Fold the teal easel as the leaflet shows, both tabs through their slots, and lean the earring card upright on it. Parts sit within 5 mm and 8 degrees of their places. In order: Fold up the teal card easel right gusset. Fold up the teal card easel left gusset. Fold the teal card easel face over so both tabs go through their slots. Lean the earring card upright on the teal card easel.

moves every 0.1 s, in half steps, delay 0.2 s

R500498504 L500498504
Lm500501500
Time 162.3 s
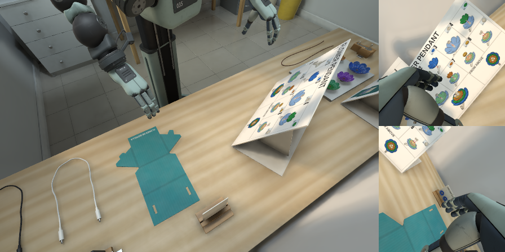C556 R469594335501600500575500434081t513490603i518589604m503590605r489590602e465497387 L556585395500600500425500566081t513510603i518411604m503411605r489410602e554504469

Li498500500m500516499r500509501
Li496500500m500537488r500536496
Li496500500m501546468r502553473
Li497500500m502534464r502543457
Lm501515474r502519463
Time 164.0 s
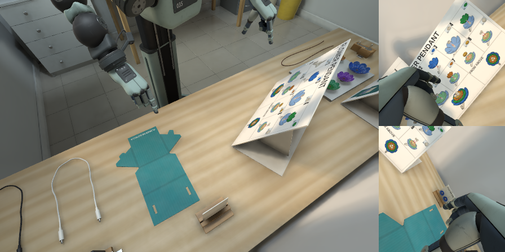C556 R469594335501600501575500434061t513490603i513589604m505537567r491534561e465497387 L556585395500600500425500566061t513511603i513411604m505463563r491466556e554504469

Re492498500
Re478492505
R498498502e468490507
R516502507t500503501i500498501 L498506510500504500500t500497501i500503501
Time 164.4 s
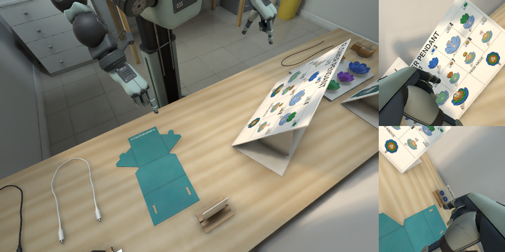C556 R469594335501600501575500434061t513489603i513589604m505537563r491534556e465497387 L556585395500600500425500566061t513511603i513411604m505463563r491466556e554504469

R557510520t500506501i500494501 L499520522500510500500t500495501i500504501
R589518528t500508500i500491499 L501530534500516500500
R601520532t500510495i500490494 L504534538500518500500t500496500i500505500
R602518534498500500500t500511489i500491489 L504534538500518500500t500495498i500506497
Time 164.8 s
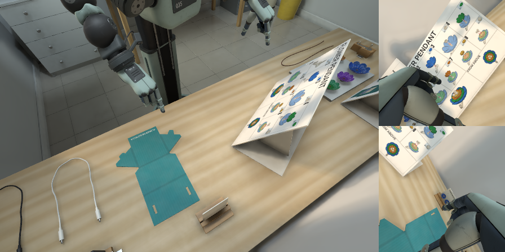C556 R476596337501600501575500434054t513494604i513584606m505537563r491534555e464496389 L555587398500600500429500570056t513507604i513415605m505463563r491466556e555504470

R598518534t500511487i500492487e583522533 L498534538500518500500t500494496i500506495
R594520534t500509491i500492492e576522537 L496532536500520500500t500494495i500505494
R594522538500500498500t501509495i501491496e564520541 L498534536500520500500t500496494i500504494
R592522544t500505500i500499500e544512542 L500534536500518502500t500496494i500504494
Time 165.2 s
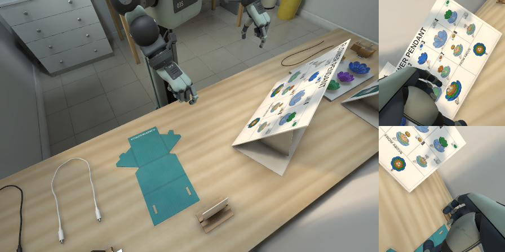C556 R497601344500600500575500434033t513508593i513570593m505537563r491534555e481499396 L556595405500600500439500579044t513500602i513423601m505463563r491466556e562506474

R588522552t500509498i501492498m500500498r500500499e526504537 L500532536500518502500t500495493i500504494
R585520558t500501500i500498500m500500499r500501500e515500533 L500532538500518500500t500495494i500504495
R579520563t500502499i500496500m500500501r500500501e513502529 L498532536498518500500t500495496i500505497
R573522569m500500501r500500501e513504523 L498534536500518500500t500495498i500505499
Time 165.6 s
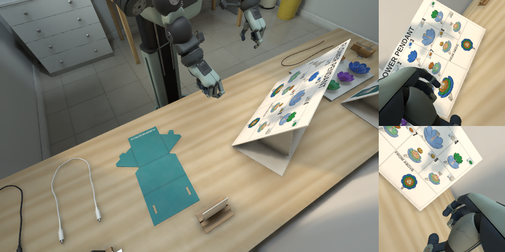C556 R517606354500600500575500434020t513517590i514562591m505537562r491534555e491501405 L556602413499600500450500587035t513494594i513429593m505463563r491466556e569510479

R567524575i500496499r500499500e515504519 L498534536500518500500t500495499
R565524579t501509498i502489496m500500498r500500498e517508515 L498534536500518500500i500505500
R563524581t501500500i500501500m501500500r500500499e518512511 L497534534500518500500t501495500i501505500
R555522576500502498500t500498501m500500501e518516503 L497530532500518500500i501505500
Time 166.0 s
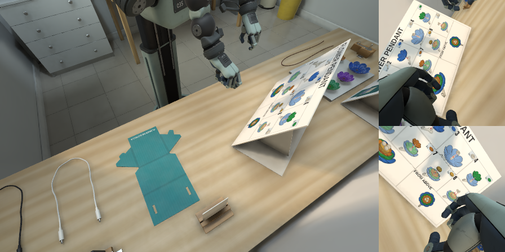C556 R532612369500600500575500434017t513518590i514559591m505537562r491534556e494501411 L556610420500600499463500593026t513488591i513434592m505463563r491466556e576515485

R545518562i499506502m500500501r500500501e518516493 L497524526500516500500t500497500i500505500
R530510543e514512489 L499516518500510500500i501505500
R513504519e508508492 L496508508t500498500i501505500
Lt501497500i501505500
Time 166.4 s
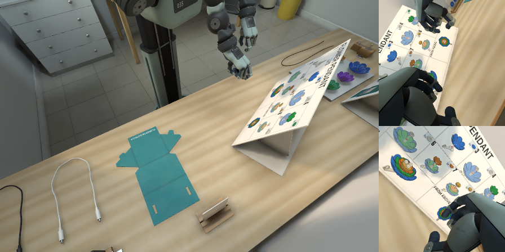C556 R543616384500600500575500434018t514518590i514560591m505537562r491534555e497504412 L556616427500600499474501597019t514483591i514441592m505463563r491466556e583523492

Lt500496500i500505500
Lt500496500i500505500
Lt500496500i500505500
Lt501496500i501505500
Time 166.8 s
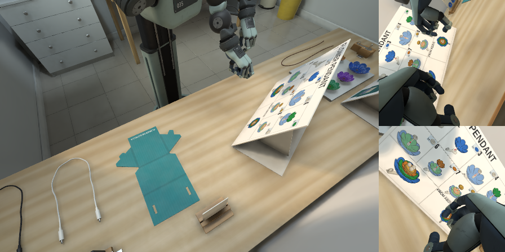C556 R544616385500600500575500434018t514518591i514561591m505537562r491534555e498505411 L556617427500600500475500597012t514480591i515447592m505463562r491466556e584524493

R496498502 L498498500t501496500
Lt500496500
R496498500 Lt500496500
Lt500496500
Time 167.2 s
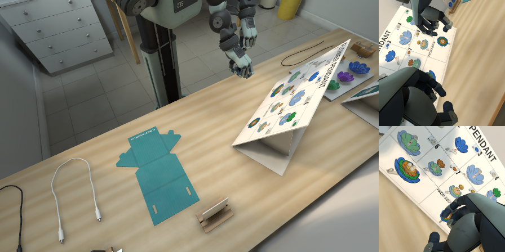C556 R544616385500600500575500434018t514518591i514561591m505537562r491534555e498505411 L556617427500600500475500597005t515475591i516452592m505464562r491466556e584524493

Lt500496500
Lt500498498i500503498r500500499
Re495502480 Lt500498499i499500500
Re490504460
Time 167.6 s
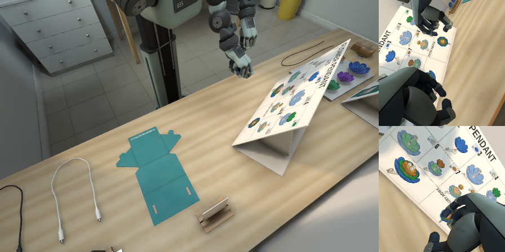C556 R544616385500600500575500434018t514518591i514561591m505537562r491534555e498505411 L556617427500600500475500597000t515470591i516452592m505464562r491466556e584524493

Re490504456 Li500499501
hold
hold
hold
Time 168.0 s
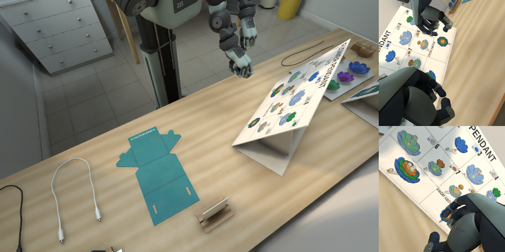C556 R544616385500600500575500434018t514518591i514561591m505537562r491534555e496505405 L556616427500600500475500597000t515469590i515452592m505464562r491466555e584524493

hold
B500497498
B500489494
B499479489
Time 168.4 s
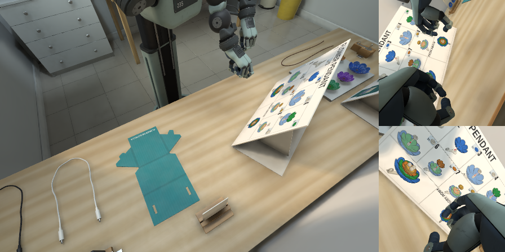C556 R544616385500600500575500434018t514518591i514561591m505537562r491534555e496505405 L556617427500600500475500597000t515469590i516452592m505463562r491466555e584524493

B498469484
B498460480
B498452475
B497445472
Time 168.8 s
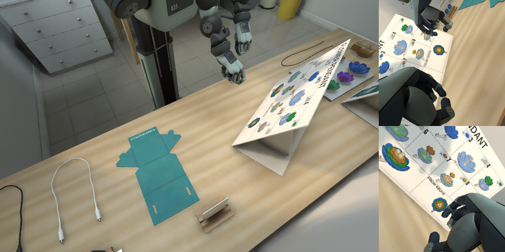C556 R534616375500600500573500431018t514518591i514561591m505537562r491534555e488505398 L547617417500600499478500598000t515469590i516452592m505463562r491466555e578524483

B496440469
B496436467
B496434465
B496433465
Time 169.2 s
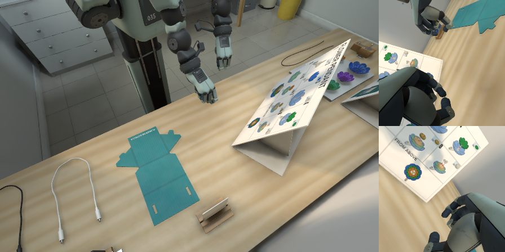C556 R508616353500600500566500425018t514518591i514561591m505537562r491534555e465505381 L524617393500600500487500599000t515469590i516452592m505463562r491466555e563524458

B495433465
B496435466
B496439468
R499498502 B497445471
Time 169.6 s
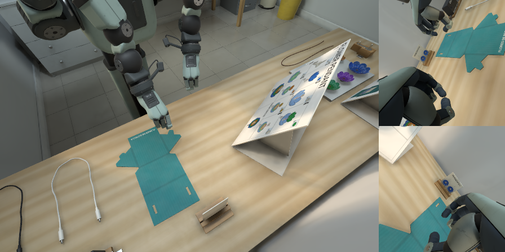C556 R473616330500600500558500419018t514518591i514561591m505537562r491534555e435505362 L494617368500600500497500600000t515469590i516452592m505463562r491466555e540524429

B497451475
B498459479
B498467483
B499477487
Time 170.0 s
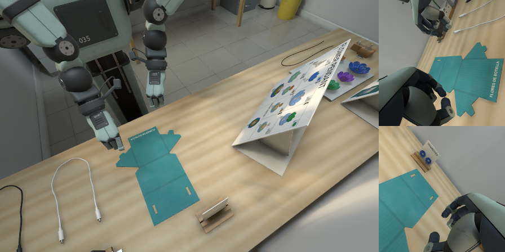C556 R444616314500600500551500414018t514518591i514561591m505537562r491534555e408505349 L468616350500600500506500600000t515469590i516452592m505463562r491466555e518524406

B500486493
hold
hold
hold
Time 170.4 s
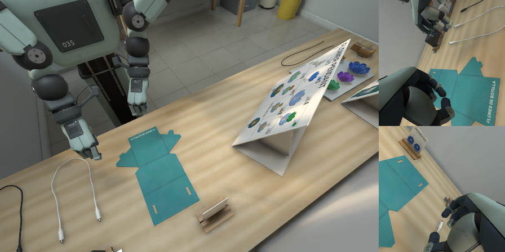C556 R433616308501600500548500412018t514518591i514561591m505537562r491534555e395505344 L458616344500600500509500600000t515469590i516452592m505463562r491466555e508524397

hold
hold
hold
hold
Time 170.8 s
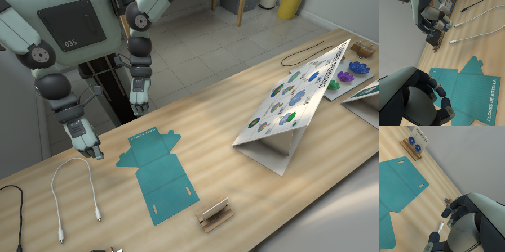C556 R434616309500600500548500412018t514518591i514561591m505537562r491534555e395505343 L459617344500600500509500600000t515469590i516452592m505463562r491466555e508524397

hold
hold
E505500
E525501
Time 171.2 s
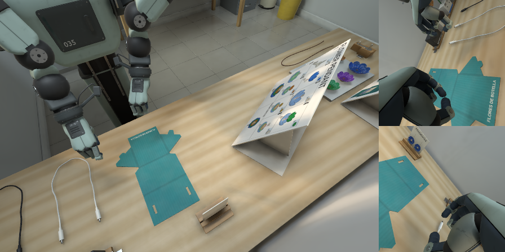C556 R434616309500600500548500412018t514518591i514561591m505537562r491534555e395505343 L459617344500600500509500600000t515469590i516452592m505463562r491466555e508524397

E556502
E590503
E617504
E630504
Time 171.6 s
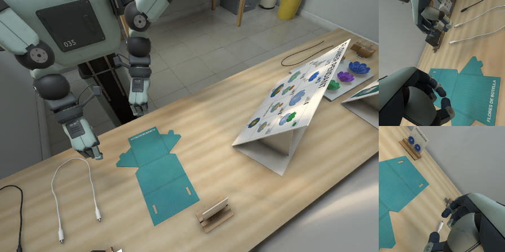C556 R434616309500600500548500412018t514518591i514561591m505537562r491534555e395505343 L459617344500600500509500600000t515469590i516452592m505463562r491466555e508524397

E628504
E610503
E579502
hold
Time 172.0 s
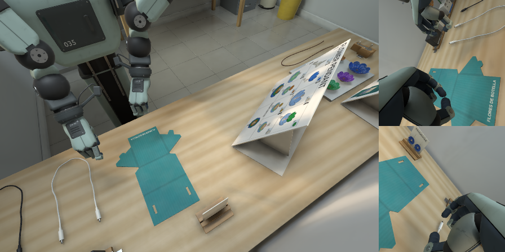C556 R434616309500600500548500412018t514518591i514561591m505537562r491534555e395505343 L459617344500600500509500600000t515469590i516452592m505463562r491466555e508524397

hold
hold
hold
hold
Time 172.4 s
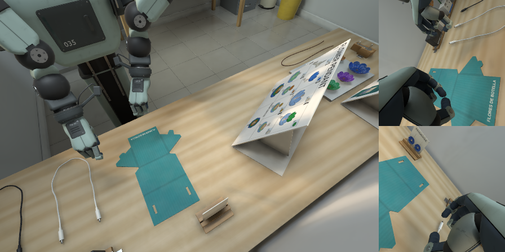C556 R434616309500600500548500412018t514518591i514561591m505537562r491534555e395505343 L459617344500600500509500600000t515469590i516452592m505463562r491466555e508524397

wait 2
R496542507e517534468 L497542505
R492584514e534570441 L495584509500502500500
R492604514e534590430 L496602507
R493600512e535592444 L498598508500502500500
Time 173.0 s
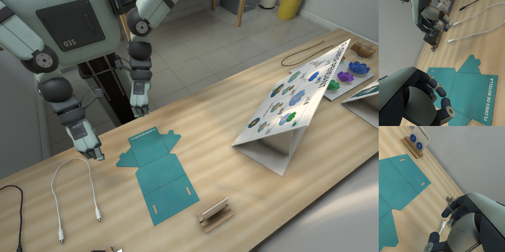C556 R433622310500600500548500413018t514518591i514561591m505537562r491534555e397507341 L459623345500600500509500600000t515469590i516452592m505463562r491466555e509527395

R492584514e522586451 L496584512
R492562514e510570460 L496562512
R493534510 L496534507
R496512503500500500500
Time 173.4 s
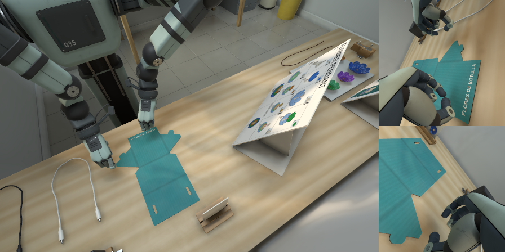C556 R433642312500600500549500413018t513518591i514561591m505537562r491534555e403526329 L459642346500600500510500600000t515469590i516452592m505463562r491466555e513546390

L497500501500502500500
hold
hold
R499524502 L498522499
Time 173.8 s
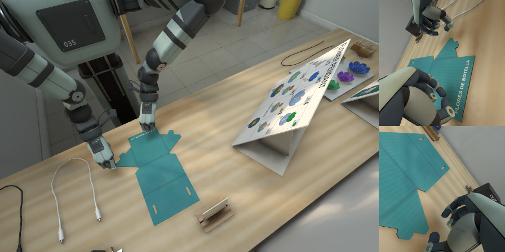C556 R432645313500600500549500413018t513518591i514561591m505537562r491534555e404531326 L459645347500600500511500599000t515469590i516452592m505463562r491466555e514551390

R499546502 L498542499
R499544502 L499542502
R500526500 L499526502
R499516502e501520494 L497516501
